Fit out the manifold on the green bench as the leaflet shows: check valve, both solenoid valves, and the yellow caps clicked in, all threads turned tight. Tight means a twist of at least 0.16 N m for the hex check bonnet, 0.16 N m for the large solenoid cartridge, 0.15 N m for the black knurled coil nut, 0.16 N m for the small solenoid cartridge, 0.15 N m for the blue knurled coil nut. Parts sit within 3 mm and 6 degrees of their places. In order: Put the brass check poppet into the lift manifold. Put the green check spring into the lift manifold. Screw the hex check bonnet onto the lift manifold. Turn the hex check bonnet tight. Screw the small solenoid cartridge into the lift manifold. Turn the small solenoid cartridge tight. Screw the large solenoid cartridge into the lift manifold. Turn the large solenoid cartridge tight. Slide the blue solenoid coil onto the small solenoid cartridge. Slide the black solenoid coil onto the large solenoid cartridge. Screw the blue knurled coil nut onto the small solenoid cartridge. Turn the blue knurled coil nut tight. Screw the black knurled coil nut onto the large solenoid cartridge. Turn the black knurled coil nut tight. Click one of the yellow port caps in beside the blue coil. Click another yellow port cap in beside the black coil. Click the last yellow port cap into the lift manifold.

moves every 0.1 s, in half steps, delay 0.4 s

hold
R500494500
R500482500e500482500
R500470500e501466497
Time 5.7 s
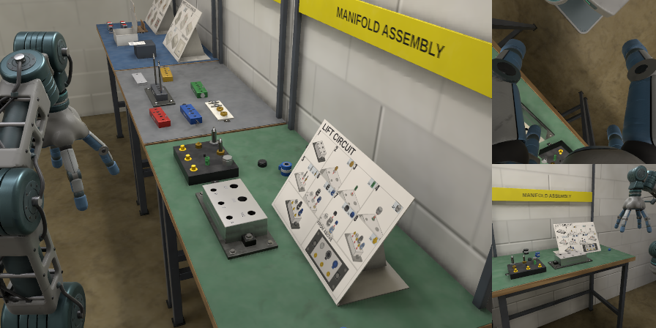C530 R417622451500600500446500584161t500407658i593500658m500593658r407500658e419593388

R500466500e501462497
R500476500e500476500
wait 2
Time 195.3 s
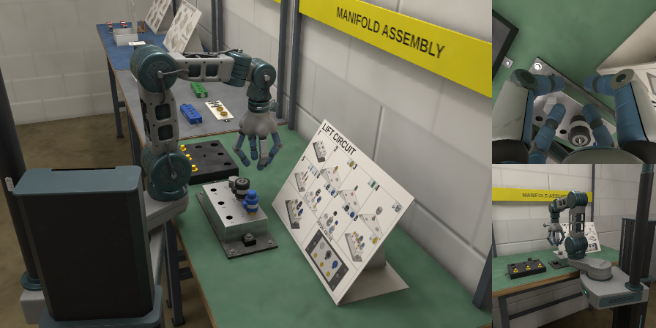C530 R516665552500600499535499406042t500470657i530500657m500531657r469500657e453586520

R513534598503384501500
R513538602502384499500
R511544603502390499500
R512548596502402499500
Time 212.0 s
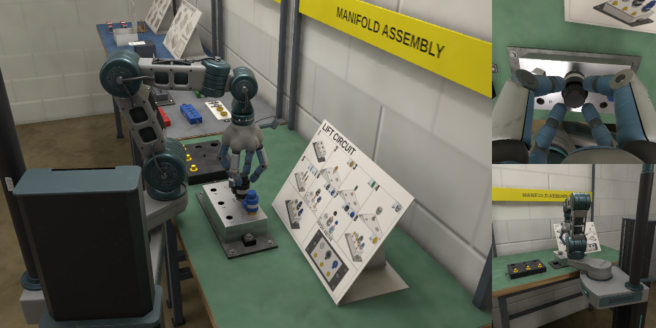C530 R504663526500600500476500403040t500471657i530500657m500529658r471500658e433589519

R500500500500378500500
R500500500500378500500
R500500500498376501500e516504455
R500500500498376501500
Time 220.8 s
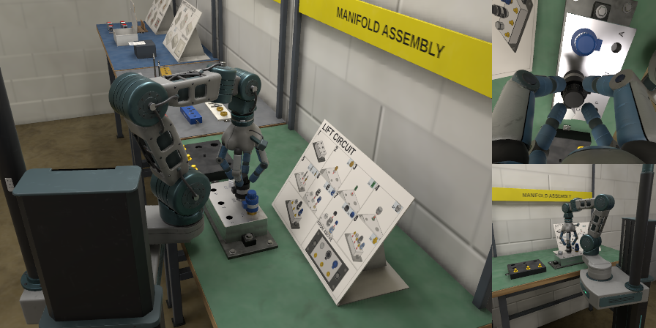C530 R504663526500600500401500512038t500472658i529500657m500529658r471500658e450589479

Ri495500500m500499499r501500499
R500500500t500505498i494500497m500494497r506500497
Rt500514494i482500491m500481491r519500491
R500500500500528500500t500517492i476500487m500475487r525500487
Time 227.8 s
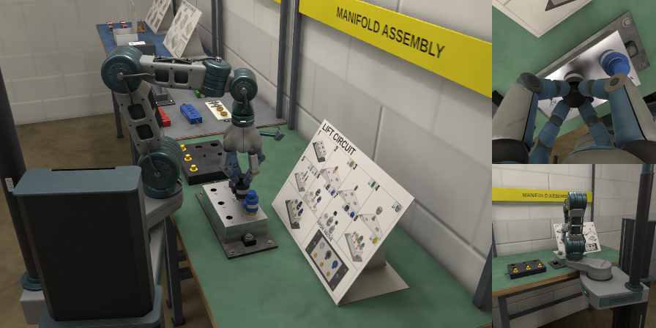C530 R504663526500600500415500447024t500479656i521500657m500522657r479500657e433588523

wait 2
Rt500509496i484500492m500484492r517500492
Rt500501500i500500501m500499500r501500500
Rt500498500i502500500m500502500r498500500
R500496500t500496500i504500500m500504500r496500500
Ri503500499r497500499
hold
Rt500499500i502500500m500502500r497500500
Rt500498500i502500500m500502500r497500500
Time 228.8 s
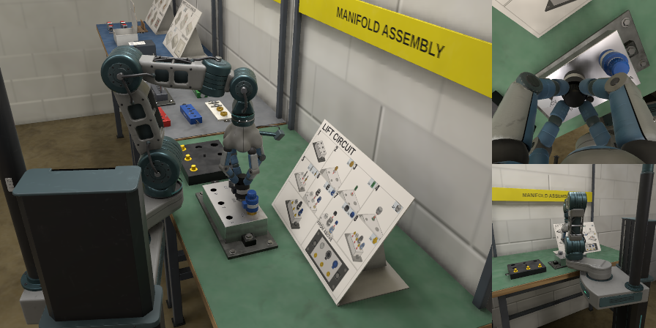C530 R504663526500600500415500448028t500477656i524500658m500524657r477500658e433588523

Rt500497500i502500500m500502500
Rt500498501m500502500r498500500
Rt500498501
hold
hold
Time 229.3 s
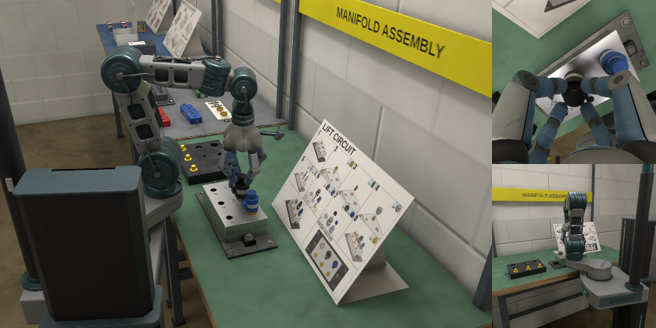C530 R505663526500600500414500448034t500474656i527500657m500527657r473500657e433588524

hold
hold
hold
R500502500
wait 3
R498478501t500504500i497500500m500496500r505500500
R496458502
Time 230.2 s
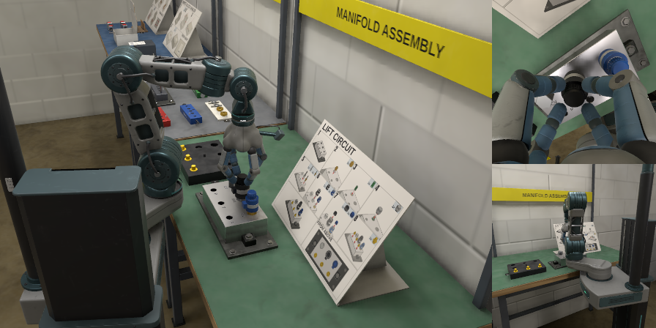C530 R504663526500600500414500448039t500471657i528500657m500529657r471500657e433588524

R486458517500492500500t500505500i497500500e484504491
R475472534500484500500t500504500i497500500m500496500r503500500
R458492557500472500500t500502499i497500499m500496499r504500499
R442512577500462500500t500508496i487500495m500486494r514500494
R433526589500452500500t500502499i498500499m500498499r503500499
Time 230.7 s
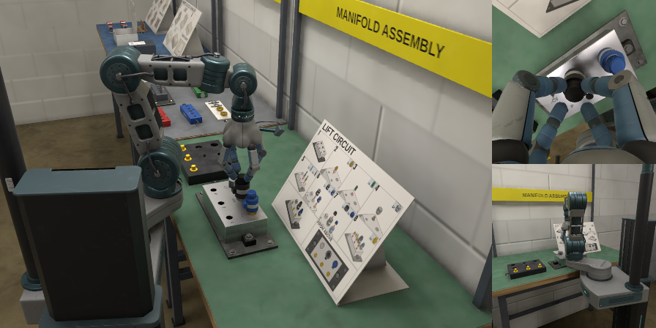C530 R504659526500600500414500448034t500474657i526500657m500526657r474500657e432588524

R431534590501446502500t500506498i491500496m500491496r509500496
R431538590501442502500t500509496i487500493m500487493r513500493
R431542590500442500500t500498501i501500501m500502501r499500501
R432544592500442500500t500493504i509500505m500510505r490500505
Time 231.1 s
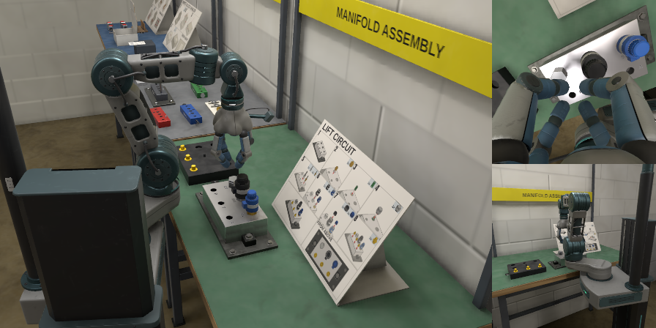C530 R496657537501600500426500433023t500479656i522500656m500521656r480500656e425589521

R434544591503444501500
R437544585503450501500t500496502
R443544575503458501500
R456538558503472501500
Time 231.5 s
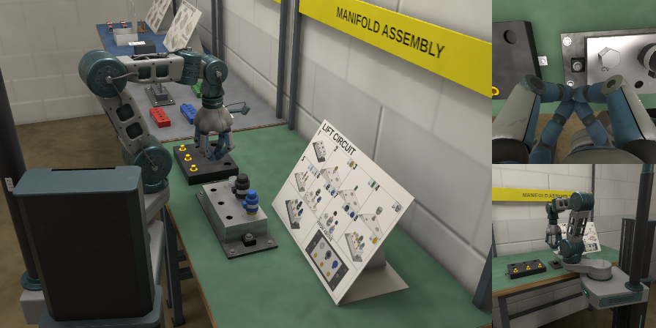C530 R482664556500600499458499409007t500486653i512500651m500512652r489500652e421589519

R473530538503482501500
R487518518
hold
hold
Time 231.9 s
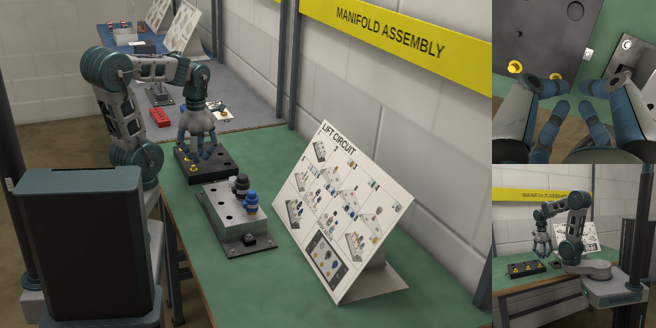C530 R468674574500600499493499400026t500477658i522500657m500522657r478500657e424587522

hold
R502500499500500500500
R502502499
R502516499
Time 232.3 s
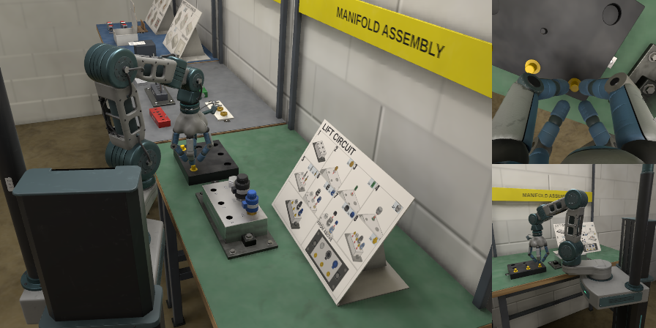C530 R464678579500600500502500400026t500477658i523500657m500523657r478500657e425586525

R502532499t500505500i496500500m500496500r505500500
R502536499
R500530500t500505500i495500500m500495500r505500500e515498507
R500516500t500505500i495500500m500495500r505500500
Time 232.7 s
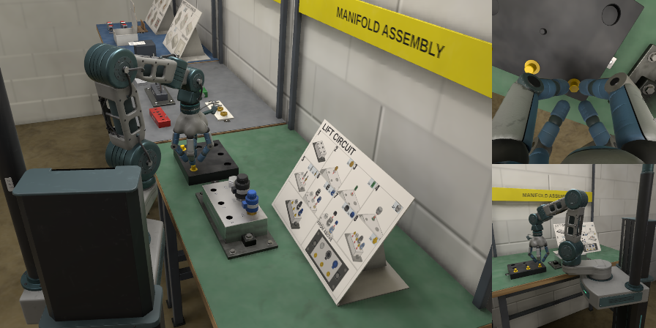C530 R465678579500600500502500400026t500477658i523500657m500523657r478500657e425586525

Rt500505500i495500500m500495500r505500500
Rt500505500i495500500m500495500r505500500
R500500500t500501500i495500500m500495500r501500500
Rt500504498i496500498m500496498r505500497
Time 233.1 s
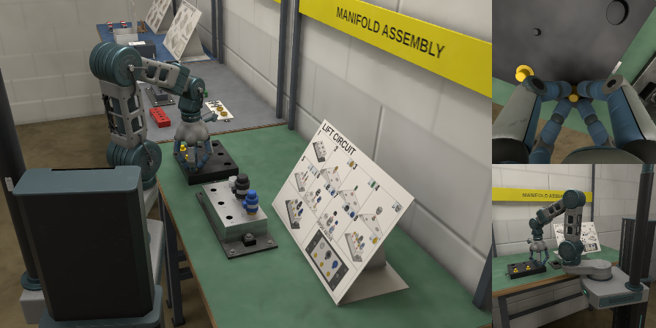C530 R465685579500600500502500400017t500483658i519500657m500518657r483500658e427586527

Rt500508495i490500494m500489494r512500493
Rt500512493i485500490m500485490r517500490
Rt500509495i488500493m500488493r513500493
R500496500t500508496
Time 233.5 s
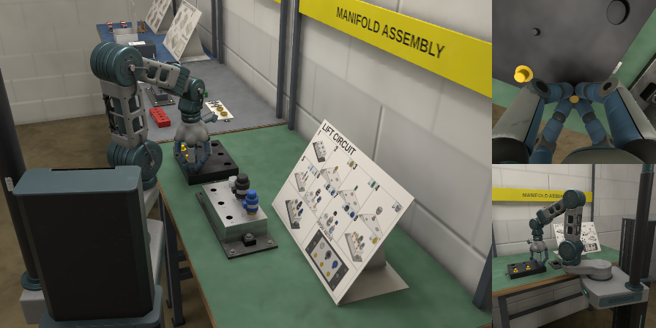C530 R465685579500600500502500400011t500485658i515500658m500515658r485500658e428586527

R500480500
R503460496
R510452476500504500500
R521452452500510500500i488500494m500487493r513500493
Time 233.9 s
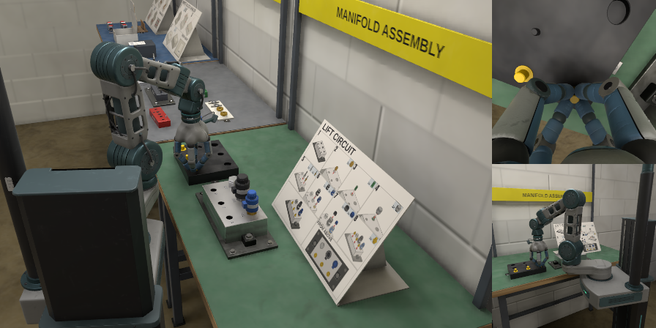C530 R465685579500600500502500400009t500487657i514500657m500515657r486500657e428586527

R533462423498516501500t500510495i486500493m500485492r515500492
R543470399498522501500i484500492m500484491r517500491
R548476387498526501500t500511494i483500491m500483490r518500490
R548478383498528501500
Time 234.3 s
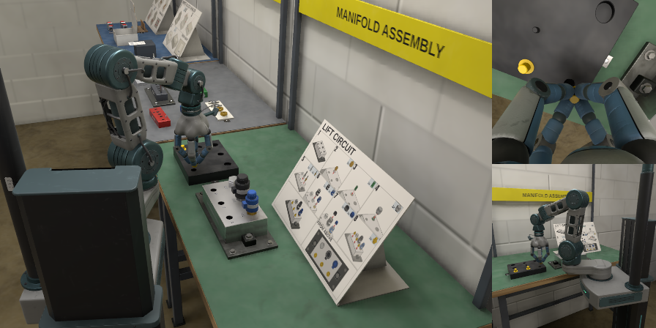C530 R466677576500600500500500400009t500487657i514500657m500515657r486500657e425586523

R548480383498530501500e475528496
R549480385498530501500e488526507
R550480384498530501500
R550482384498530501500
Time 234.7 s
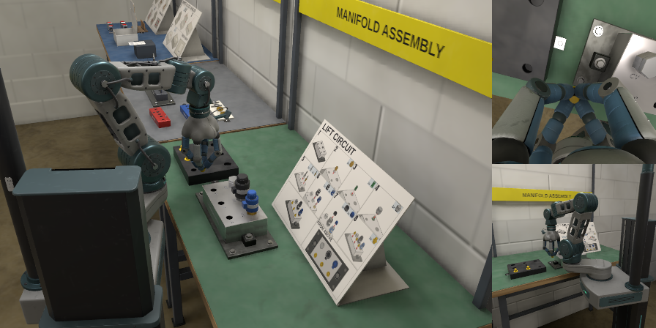C530 R475671555500600501483501401009t500487657i514500657m500514657r487500657e418590515

R549484385497528499500
R548488387497526499500
R541502400498522501500
R533520418498518501500
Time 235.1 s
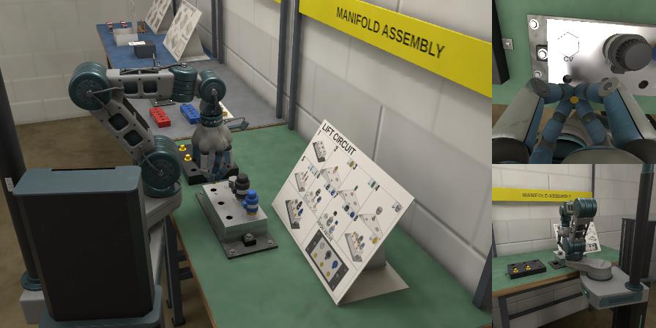C530 R485667531500600501463501407008t500487657i514500657m500514657r487500657e414596517

R521536447498512501500
R511540474497508499500
R504526491497504499500
hold
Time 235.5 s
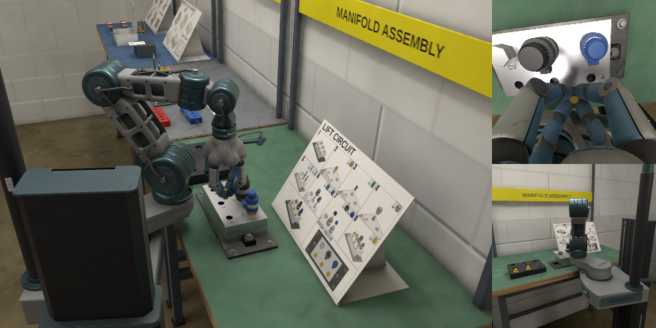C530 R494666509500600501447501415008t500487657i514500657m500514657r487500657e422596523

R500502500
hold
hold
R500510500
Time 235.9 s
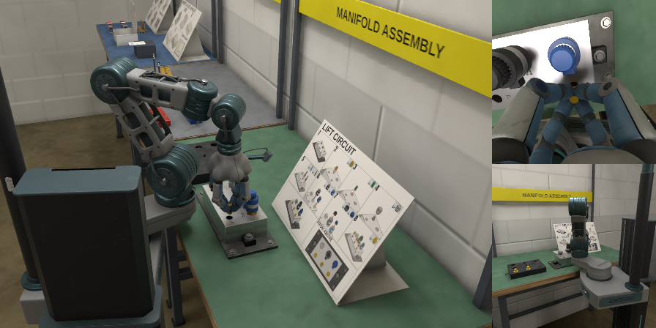C530 R496672504500600500443500418008t500487657i514500657m500514657r487500657e428595523

R500520500e508494510
R500524500e512490514
R498522501e513488516
R500522500e513486516
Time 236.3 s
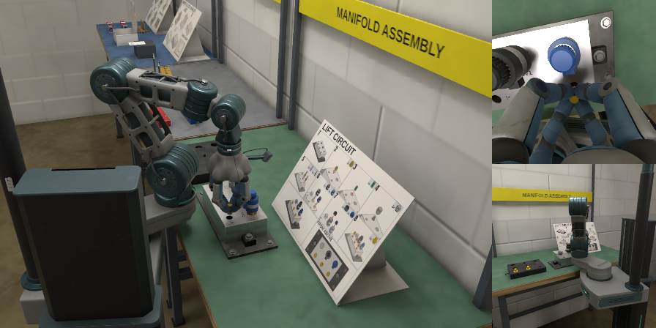C530 R496672504500600500443500418008t500487657i514500657m500514657r487500657e428594522

R500520500e513488516
R500512500e508494510
hold
hold
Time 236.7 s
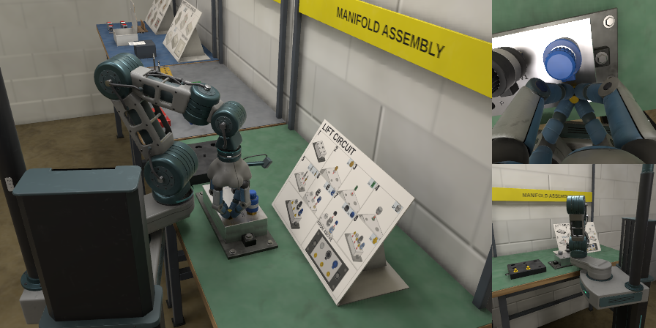C530 R496677504500600500443500418008t500487657i514500657m500514657r487500657e430593525

R500504500
R500498500e503496505
R501496502e504494507
R503494501e504496507
hold
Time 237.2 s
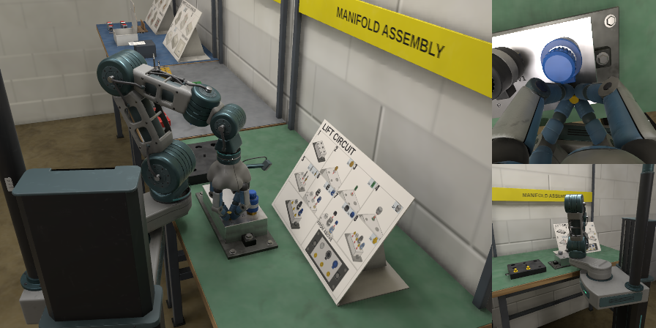C530 R496678504500600500443500418008t500487657i514500657m500514657r487500657e431591527

hold
hold
R500498500
Rt500508496i487500493m499487493r513500493
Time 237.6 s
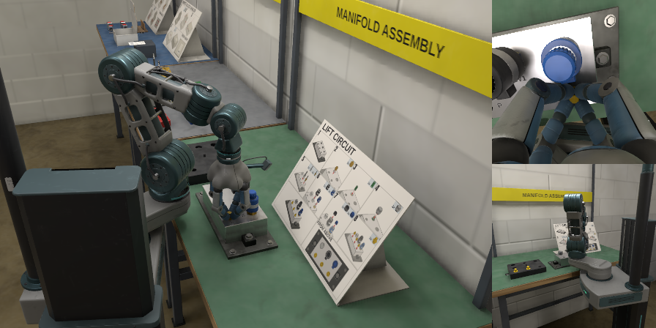C530 R496678504500600500443500418008t500487657i514500657m500514657r487500657e432590528

Rt500503499i496500498m500496498r505500498e506494506
Rt500499500i501500500m500501500r499500500
Rt500497500i503500500m500503500r497500500
Rt500495500i505500500m500505500r495500500
Rt500492500i508500500m500508500r492500500
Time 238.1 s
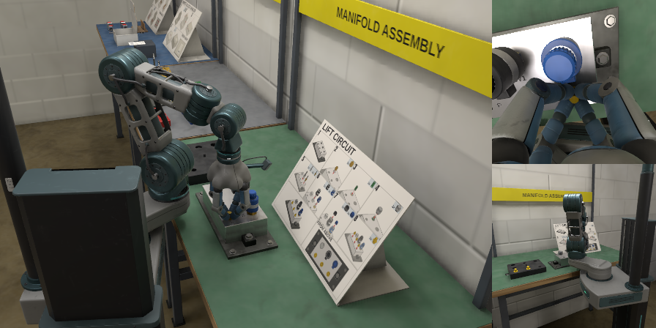C530 R496678504500600500443500418009t500487657i514500657m500514657r486500657e432590528

Ri506500500m500505500
Rt500496500i503500500r496500500
Rt500499500
hold
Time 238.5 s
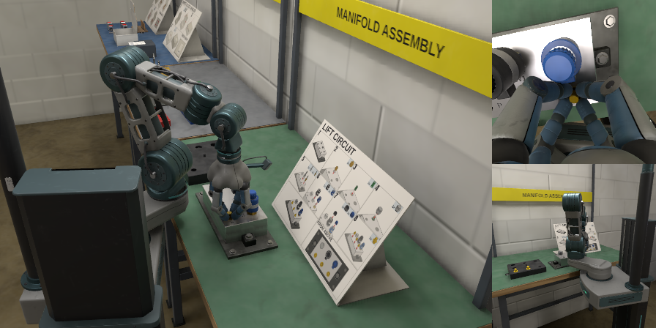C530 R496678504500600500443500418017t500483657i518500657m500518657r482500658e432590529

hold
R500480500
R499458503e492498514
R492446511500496500500
R484450525500494500500
R471460543500490500500
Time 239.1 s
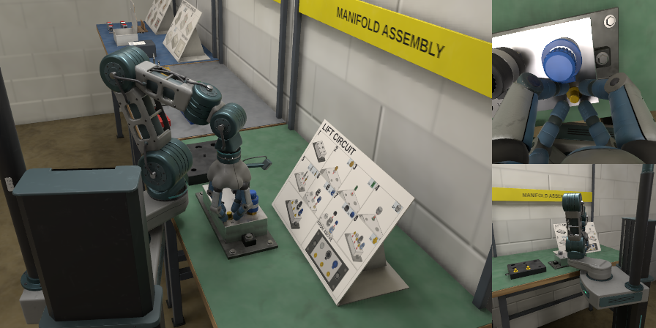C530 R496678504500600500443500418026t500477657i522500657m500522657r477500658e432590529

R458476564501488502500
R445492583501484502500
R439504593500480500500
R436512599500478500500
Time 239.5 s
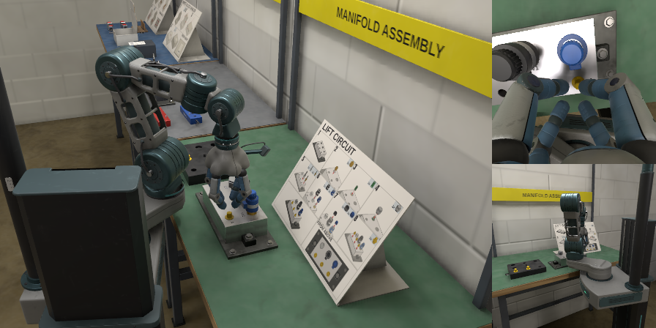C530 R495668506501600500445500417026t500477657i522500657m500522657r477500658e428590532

R439516602501476502500
R445518603501476502500
R450520605501476502500
R454520607503476501500
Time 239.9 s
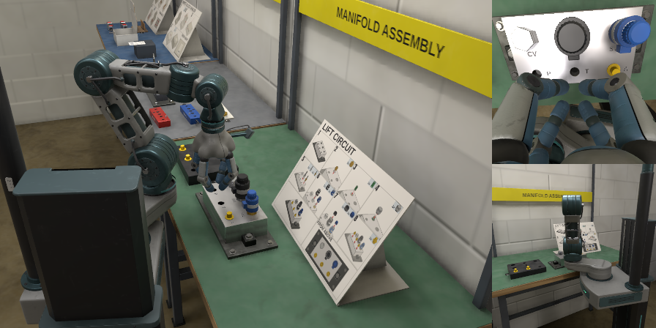C530 R484665522501600500455500411026t500477657i522500657m500522657r477500658e412593532

R459520609503474501500
R466520612502476499500
R469518615502476499500
R474518615503478501500
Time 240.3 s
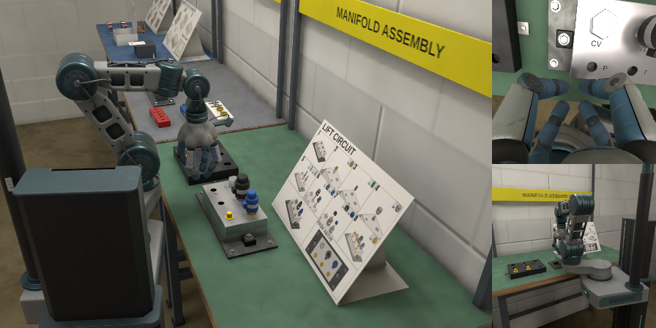C530 R472669544500600499471499404026t500477657i522500657m500522657r477500658e404592522

R478520614503480501500
R481520611503482501500
R482516601504484500500
R488512577504488500500
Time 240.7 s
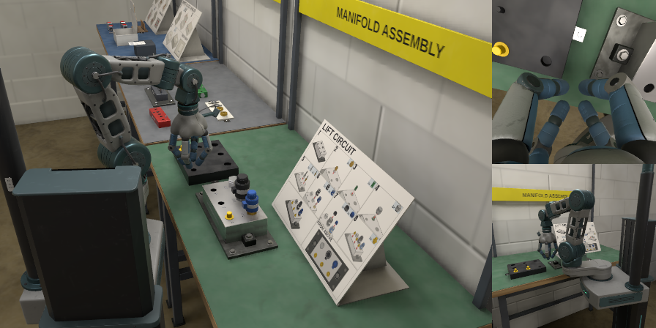C530 R464673567500600498488498401026t500477657i522500657m500522657r477500658e412587522

R492508552
R499506528503498501500
hold
R503500501
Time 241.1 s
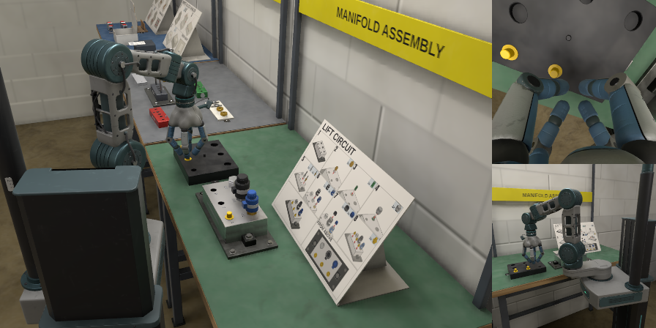C530 R459677590500600498501498400026t500477657i522500657m500522657r477500658e421586535

hold
hold
hold
hold
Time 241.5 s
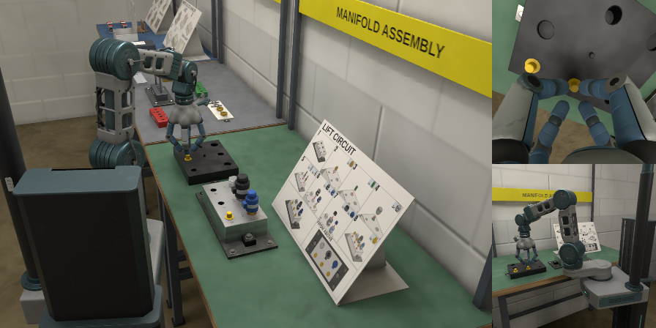C530 R458678597500600499504499400026t500477657i522500657m500522657r477500658e424586540

R502500499
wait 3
R500516500
R498532501t500505500i496500500m500496500r505500500
R498536501
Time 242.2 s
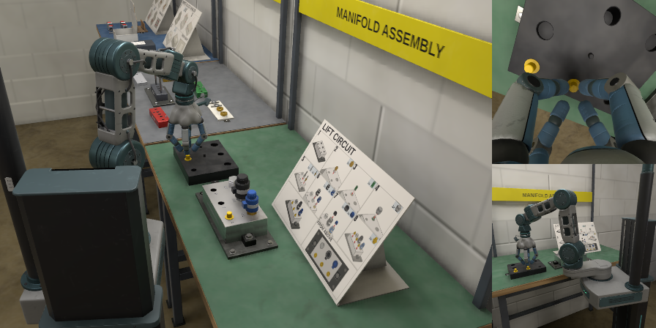C530 R458678597500600500504500400026t500477657i522500657m500522657r477500658e424586539

R500528500t500505500i496500500r505500500
R499516498t500505500i496500500m500496500r505500500
Rt500505500i496500500m500496500r505500500
R500500500t500505500i496500500m500496500r505500500
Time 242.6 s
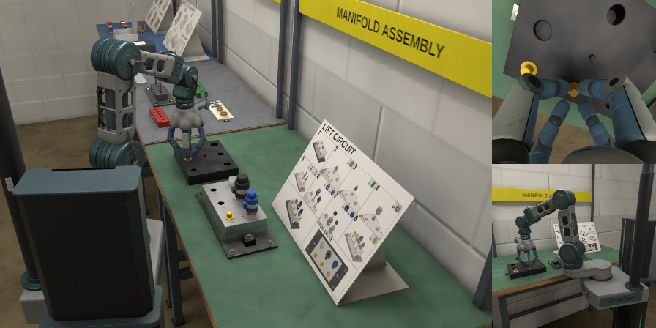C530 R458682597500600500504500400022t500480657i521500657m500521657r479500658e424587541

Rt500505500i495500500m500496500r506500500
Rt500501499i499500499m500499499r502500498
Rt500505497i493500496m500492496r509500495
Rt500510494i486500492m500485492r516500491
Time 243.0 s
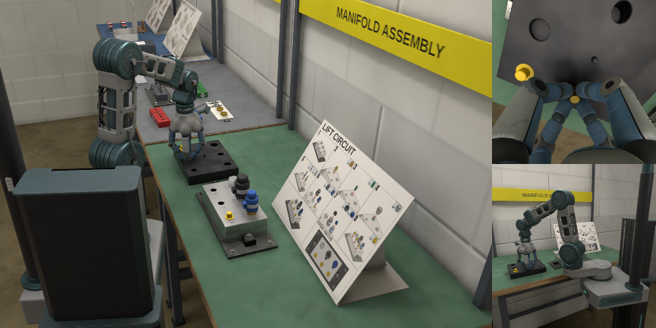C530 R458685597500600500504500400012t500486658i516500657m500517657r485500658e425587542

R500490500t500512493i482500490m500482490r519500489
R500470500
R502460487
R508466464500502500500t500509496i486500493m500486493r515500492
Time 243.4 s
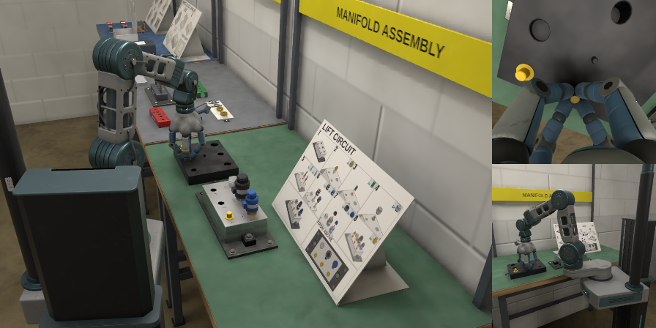C530 R458685597500600500504500400010t500487657i515500657m500516657r486500658e425587542

R516474434500508500500t500508496i488500493m500488493r513500493
R523478408500512500500t500507496i489500494m500488494r512500493
R526478390498514501500t500508496i488500494r513500493
R527480383498516501500t500509495i486500492m500486492r515500491
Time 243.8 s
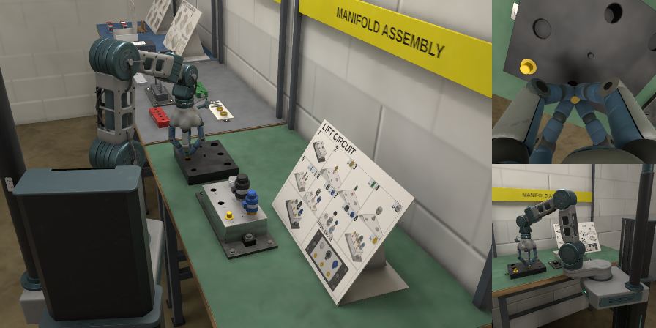C530 R458679595500600500504500400008t500488657i514500657m500515657r487500657e424586539

R528480380497518499500t500510494i484500491m500484491r517500490
R530482379497520499500t500511494m500483491
R535482381498520501500e459528488
R540482382498520501500r517500490e472526515
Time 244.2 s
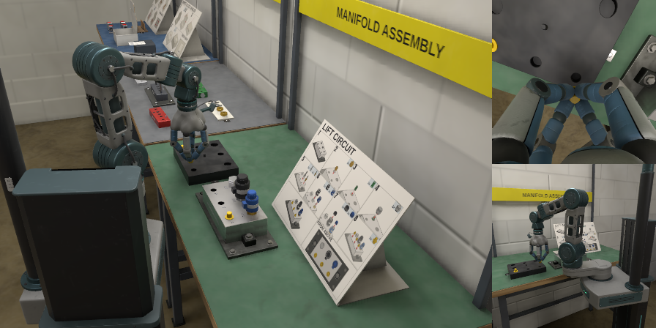C530 R463675575500600501495501400009t500487657i514500657m500515657r487500657e417586527

R549482385496520502500e493514541
R556482390496518502500e523502551
R566488400497516499500
R576496413497514499500
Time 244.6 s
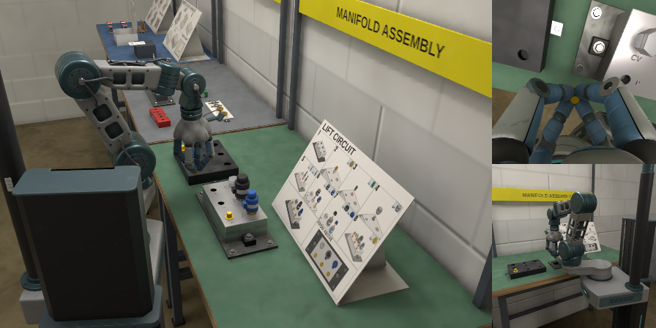C530 R470671550500600501481501402008t500488656i514500657m500515657r487500657e406591521

R565510435498512501500
R541524459498508501500
R521526480497504499500
hold
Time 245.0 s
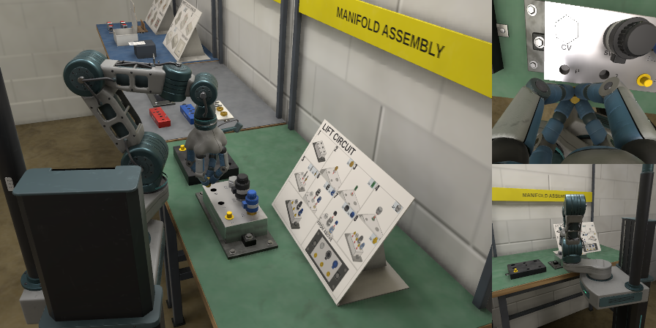C530 R482668528500600501469501405008t500488656i514500657m500515657r487500657e408593530

hold
Rt500507497i489500494m500488494r512500494
R500500500
R500502500
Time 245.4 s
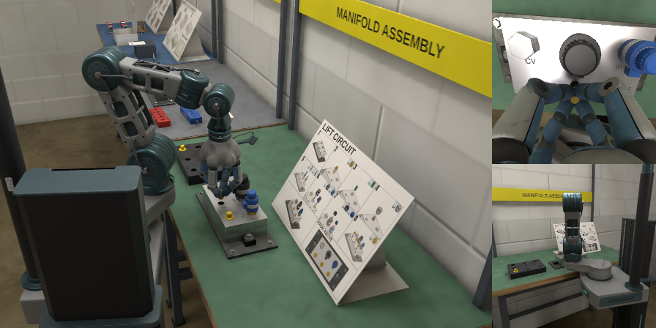C530 R490672521500600500465500407008t500488656i514500657m500515657r487500657e420590531

R500512500
R500520500
R500524500
R500522500e510492506
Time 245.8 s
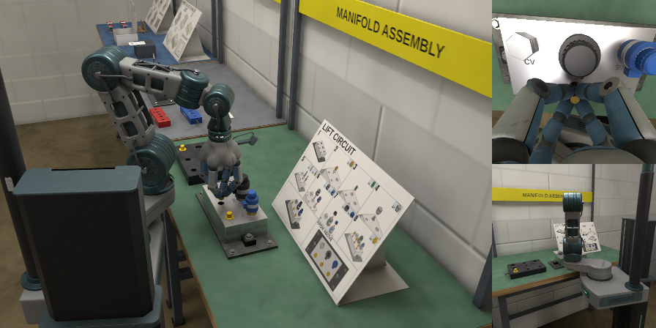C530 R490672521500600500465500406009t500487657i514500657m500515657r487500657e420590531

R500520500e511492508
R500518500e509494504
R500512500
Rt500508496i487500494m500486493r514500493
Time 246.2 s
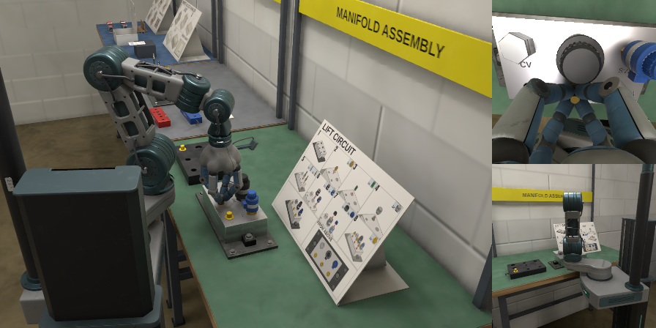C530 R490676521500600500465500407009t500487657i514500657m500515657r487500657e421589531

Rt500509495i486500492m500485491r516500491
Rt500511494i484500491m500483490r517500490
hold
R500506500t500510495
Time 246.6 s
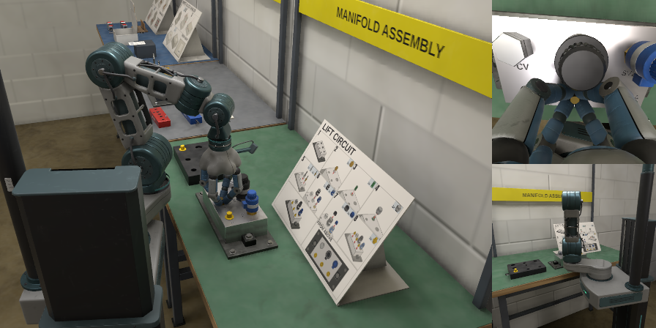C530 R490678521500600500465500406008t500487657i514500656m500515656r487500657e423588532

R500500500
R500498500
R500496500
R500494500t500507497i489500495m500488494r512500494
Rt500507496i488500494
Rt500509495i486500492m500486492r515500492
Rt500510495i484500491m500483491r517500491
Rt500511494m500483490r518500490
hold
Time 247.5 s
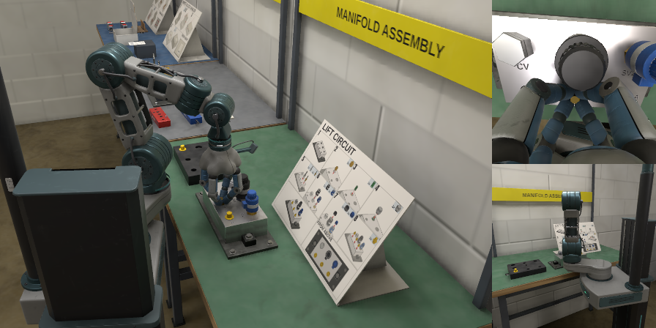C530 R490678521500600500464500407009t500487657i514500657m500515657r486500657e423588532

R500498500i484500491e503492505
R500500500t500508496i487500493m500487493r513500493
Rt500503499i496500498m500496498r505500498
Rt500499500i501500500m500501500r499500500
Rt500497500i503500500m500503500r497500500
Rt500495500i505500500m500505500r495500500
R502500499t500491500i508500500m500508500r491500500
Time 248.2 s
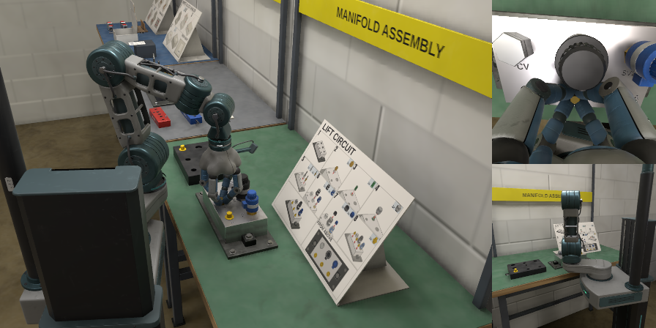C530 R490678521500600500465500406009t500487657i514500657m500515657r487500657e423587533

Rt500493500i505500500m500505500r493500500
Rm500502500r496500500
hold
hold
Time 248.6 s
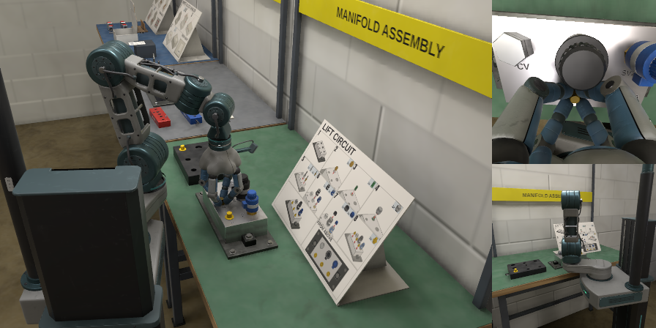C530 R490678521500600500465500406015t500484657i517500657m500518657r484500657e423587533

Rm500500501
Ri500500501
R498500501
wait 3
R500476500
R498450501
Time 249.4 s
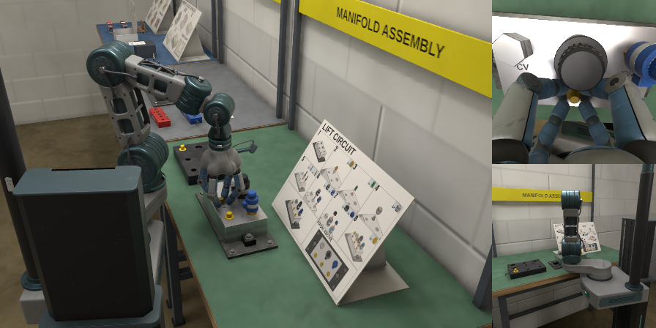C530 R490678521500600500465500407027t500477657i522500658m500523658r477500658e423587533

R496426502500496500500
R496418509500492500500
R489436529501490502500
R479464553501490502500
